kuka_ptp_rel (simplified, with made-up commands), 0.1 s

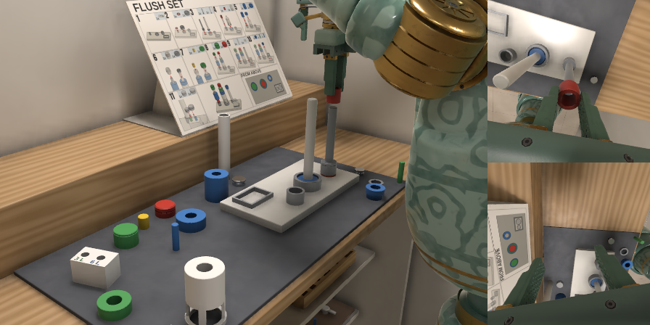R joints 123 21 -114 70 152 -105 138, 560 -148 298, 0 0 -100, -88 -47 0, 68. L joints 123 6 -110 98 140 -85 119, 406 -22 224, -1 0 -100, 20 -98 0, 27. Torso joints 352. Base. Camera -264 810 483, 70 -61 -38, -66 -75 1

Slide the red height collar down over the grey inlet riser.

L: PTP_REL {A1 -0.28, A2 -0.11, A3 -0.21, A4 0.13, A5 -0.64, A6 0.40, A7 0.12}
L: GRIP(24.8)
